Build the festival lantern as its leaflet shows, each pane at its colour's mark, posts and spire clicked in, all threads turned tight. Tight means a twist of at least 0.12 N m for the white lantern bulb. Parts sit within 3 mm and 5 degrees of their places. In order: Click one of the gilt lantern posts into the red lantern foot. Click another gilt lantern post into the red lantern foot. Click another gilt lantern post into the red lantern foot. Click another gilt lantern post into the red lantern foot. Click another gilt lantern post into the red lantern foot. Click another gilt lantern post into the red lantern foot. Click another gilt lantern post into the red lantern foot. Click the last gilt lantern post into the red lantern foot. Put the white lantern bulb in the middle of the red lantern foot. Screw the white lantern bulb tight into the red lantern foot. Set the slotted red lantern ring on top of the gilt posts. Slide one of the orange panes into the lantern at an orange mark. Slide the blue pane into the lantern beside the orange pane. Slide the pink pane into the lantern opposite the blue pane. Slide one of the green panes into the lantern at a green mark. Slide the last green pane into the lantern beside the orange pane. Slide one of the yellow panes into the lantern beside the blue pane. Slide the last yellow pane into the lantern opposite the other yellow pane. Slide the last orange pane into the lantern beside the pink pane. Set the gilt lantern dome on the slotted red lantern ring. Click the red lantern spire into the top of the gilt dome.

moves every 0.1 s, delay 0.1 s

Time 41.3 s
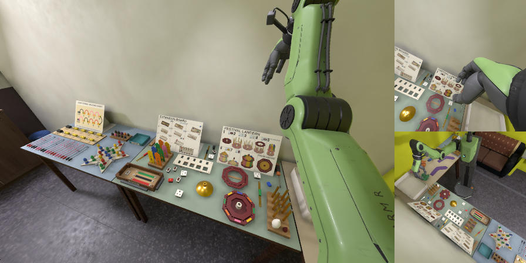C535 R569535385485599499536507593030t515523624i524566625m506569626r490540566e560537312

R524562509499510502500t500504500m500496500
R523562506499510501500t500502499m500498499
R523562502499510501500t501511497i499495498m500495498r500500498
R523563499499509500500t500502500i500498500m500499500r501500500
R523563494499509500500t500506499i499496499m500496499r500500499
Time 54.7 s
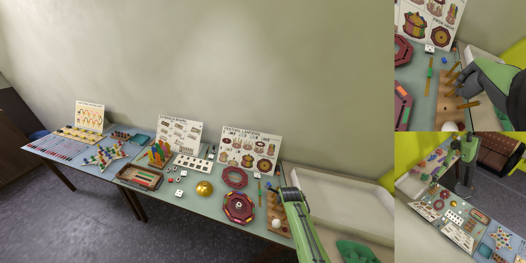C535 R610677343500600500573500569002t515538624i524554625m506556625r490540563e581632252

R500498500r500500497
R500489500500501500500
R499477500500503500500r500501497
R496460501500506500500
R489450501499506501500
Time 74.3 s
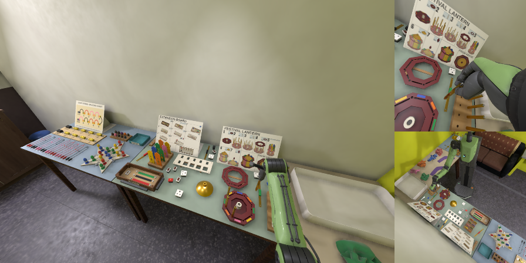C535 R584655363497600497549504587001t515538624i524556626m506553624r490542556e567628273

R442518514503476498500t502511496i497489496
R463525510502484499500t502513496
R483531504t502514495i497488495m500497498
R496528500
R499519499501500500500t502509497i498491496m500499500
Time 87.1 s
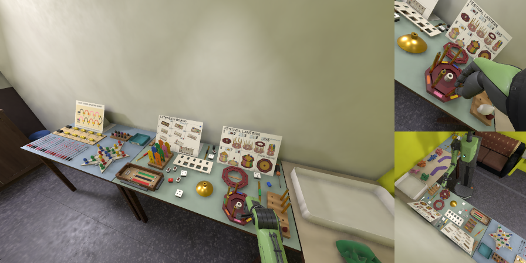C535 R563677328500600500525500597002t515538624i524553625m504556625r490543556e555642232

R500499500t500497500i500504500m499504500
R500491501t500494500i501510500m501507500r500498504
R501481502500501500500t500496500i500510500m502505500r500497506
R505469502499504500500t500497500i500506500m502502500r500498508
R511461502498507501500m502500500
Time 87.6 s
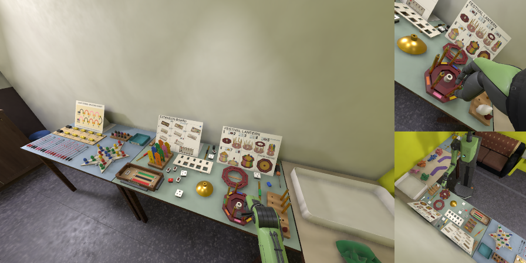C535 R563674328500600500526500597016t515532624i524562625m504563625r490541559e556642233

R527463505497516501500i500499500r500500504
R544470508495524502500
R555477510496528501500
R558483509497528500500
R559492509499526499500
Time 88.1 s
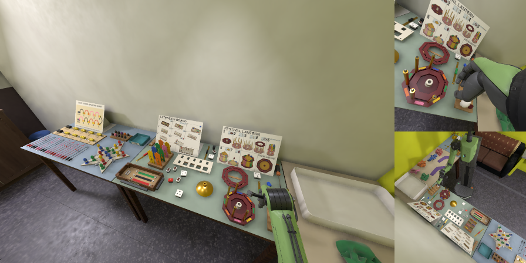C535 R578657331497600495554506584018t515531624i524563625m506563625r490540566e569638245

R559499509501524498500
R559509510502520497500
R556516509502516497500
R548520506502511497500
R539519504503508498500
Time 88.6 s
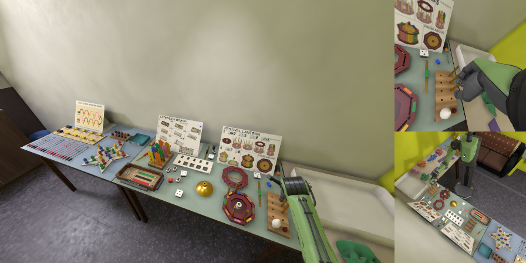C535 R607659337498600497582504556018t515531624i524563625m506563625r490540566e585630252

R528516501502505498500
R518511500
R509505499
R503502499501500499500
hold
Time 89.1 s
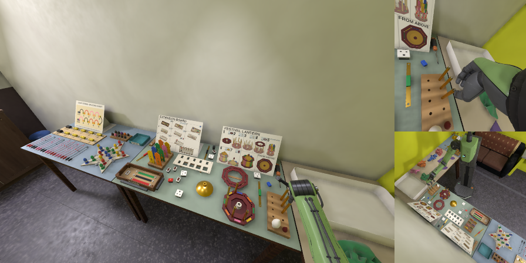C535 R620666338500600499587501549018t515531624i524563625m506563625r490540566e589627253

hold
R500507500500499500500
R500515500500497500500
R500521500500496500500
R500520500500496500500
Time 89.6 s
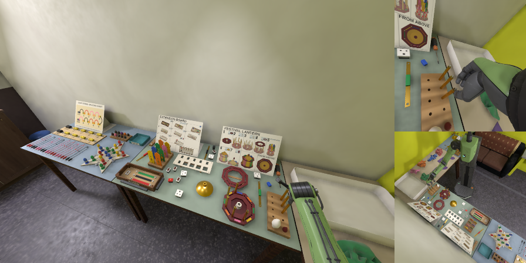C535 R621669338500600500586500551018t515531624i524563625m506563625r490540566e588628252

R500517500500496500500
R499513500500497500500t500503500i500497500m500497500
R499508500t500504500m500496500
R500504500i500496500m500496500
Rt500504500i500496500m500496500
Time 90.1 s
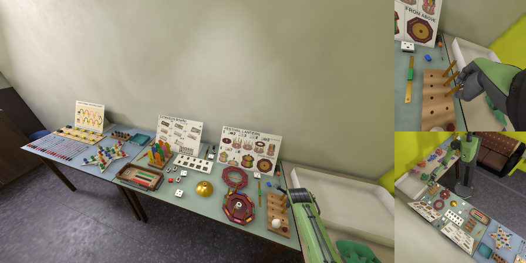C535 R621676338500600500583500556013t515533624i524561625m506561625r490540566e587629251

Rt500503500i500496500m500496500
Rt500503500i500496500m500496500
Rt500499500i500496500m500496500
Rt500503499i500499499m500499499
Rt501510497i499498499m500497498r500500498
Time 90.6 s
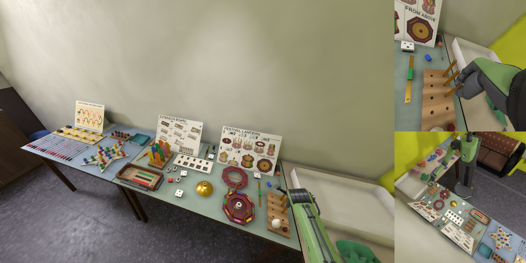C535 R621677338500600500583500556006t515535625i524556625m506556625r490540566e587629251

Rt502517494i498496498m500495497r500500497
Rt502517494i498493498m500494497
R499498500i498492497m499493497r500500497
R499488500500502500500t501514495i499491497r500500497
R499476501500504500500
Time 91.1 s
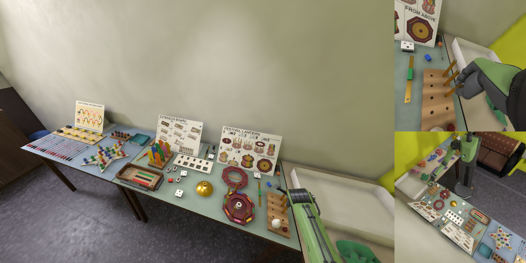C535 R621677338500600500583500556003t515538624i523557625m506556625r490540562e587629251

R496459502500507500500r500501497
R489450503499507501500
R469459508498498503500
R449476514497488504500r500501498
R439488520498479504500
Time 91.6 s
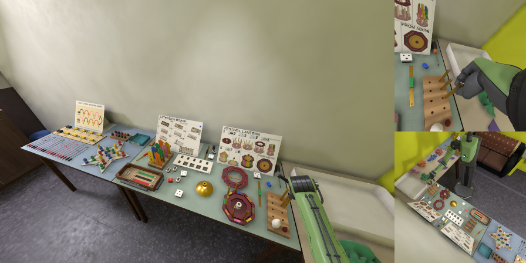C535 R615658340498600499586502550002t515539623i524556625m505554624r490541558e587627255

R439491527500475503500
R442496533501471501500r500501499
R446502538502470499500
R453513539503472497500
R461523535503476497500
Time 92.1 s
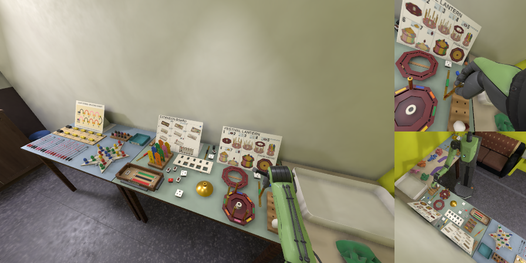C535 R586655353496600497556504583002t515539623i524556625m505554624r490543556e570632265

R475531521502484498500
R489532508502493499500
R498527500501498500500
R500518499
R500508500
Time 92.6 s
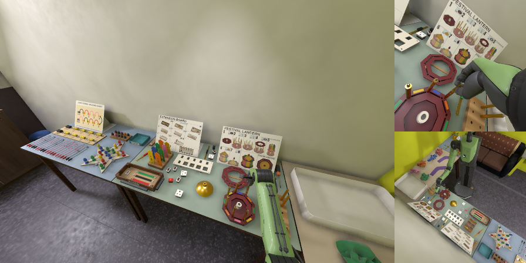C535 R575668363500600499534500594002t515539623i524556625m505554624r490543556e561633268

hold
R500500500
hold
hold
Rt500513495i497491496
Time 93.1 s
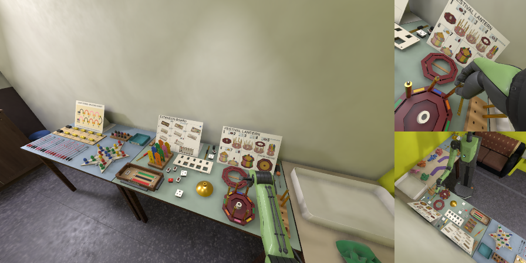C535 R575671363500600500534500594002t515539623i524556625m505554624r490543556e561633267

R499500500
R497502501500499500500
R495504502500498500500
R496505502
R499505502
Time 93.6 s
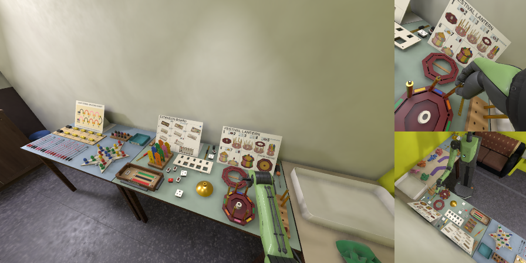C535 R574672363500600500533500594002t515539623i523556625m505554624r490543556e560633267

R501505501
R502505501
R502506501
R502506501
R501505500
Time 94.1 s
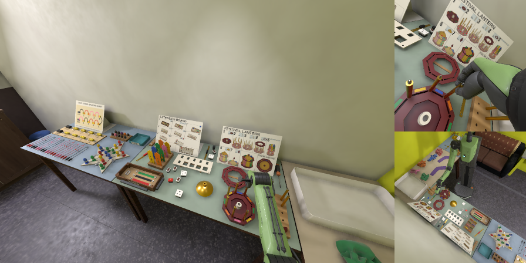C535 R575674364500600500533500595002t515539623i523556625m505554624r490543556e560633268

R501505500
hold
R501505499
hold
R500501498
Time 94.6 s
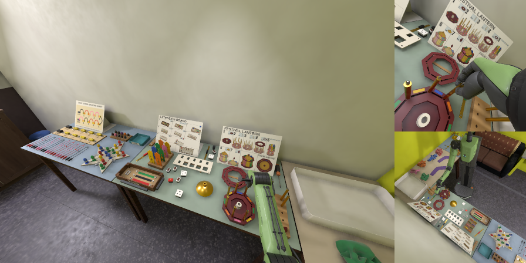C535 R575674365500600500533500595001t515539623i523556625m505554624r490543556e560633269

R500497499
R500493500
R500490501t499512496m501495498
R499493500
hold
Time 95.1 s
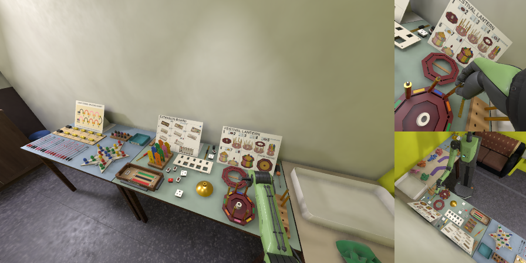C535 R575672364500600500533500594002t515539623i523556625m505554624r490543556e560633268

hold
hold
R501499496500501500500t501514495
R501500492
R501502493500501500500
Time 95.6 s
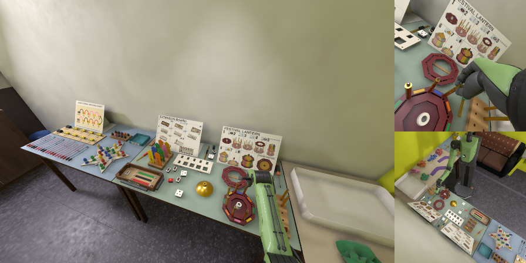C535 R575671364500600500533500594002t514538624i523556625m506555625r490543556e561633268

R501505497
R502506501
R502507502
R502506502
R502506501
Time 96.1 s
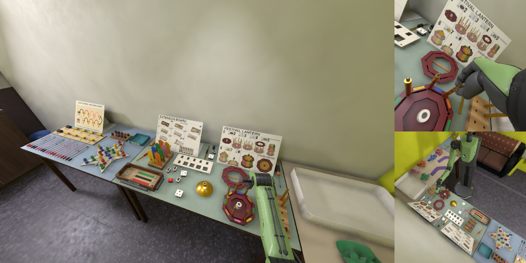C535 R576674362500600500534500594002t514538624i523556625m506555625r490543556e561634266

hold
hold
hold
R500500499
R500496499499501500500t502513495m499494497
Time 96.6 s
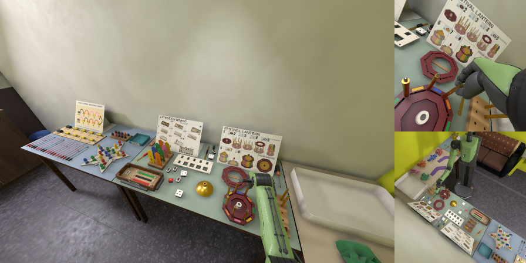C535 R576674363500600500534500594002t514538624i523556625m506555625r490543556e561633267

R500493499500501500500
R500491500
R500494500
R500497500
hold
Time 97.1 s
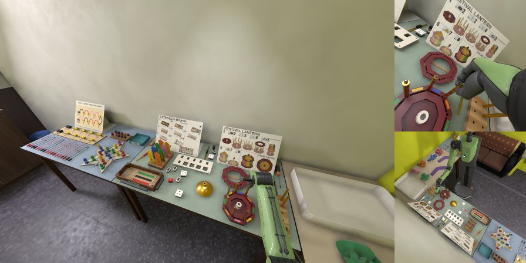C535 R576672362500600500535500594002t514538623i523556625m505555625r490543556e561633267

hold
R497501500
R495501499500499500500
R496503500
R500504501
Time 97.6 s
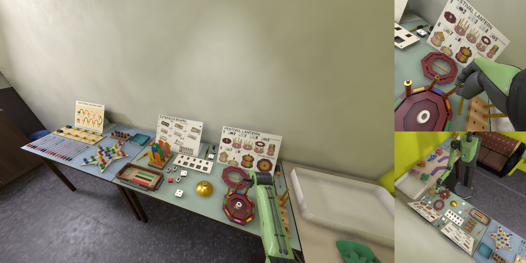C535 R575672362500600500534500594002t514538623i523556625m505555625r490543556e561633267

R501505501
R502506501
R502507501
R502506502
R501504501
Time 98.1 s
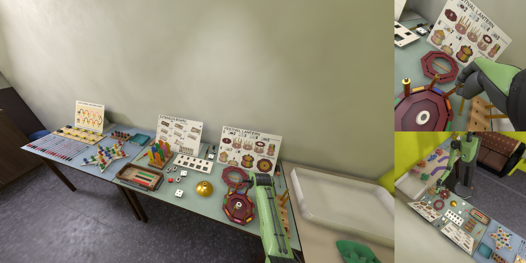C535 R576675363500600500534500594002t514538623i523556625m505555625r490543556e561633267

hold
hold
hold
R497500497t503519493i498488495m500491495
R495501495500499500500t504520492m500490495
R495503496t504522491i498489496
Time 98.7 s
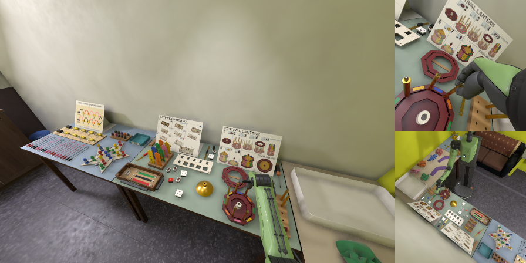C535 R576676363500600500534500594001t514539623i523556625m505554625r490543556e561633267

R497505498500499500500t503522490m500490495
R499508499
R500509499
R500511499
R500513499
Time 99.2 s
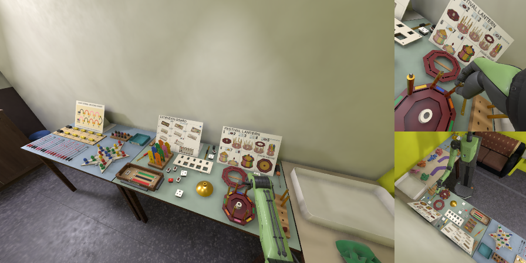C535 R575677363500600501533499595000t515540623i524556625m506554624r490543556e560634266

R500513498t502521491i497487495
R500512498
R500512498
hold
R500511498t502516494i497491497m500493497
R500506499t501506498i499497499m500498499
R500501499t500499500i500501500m500501500
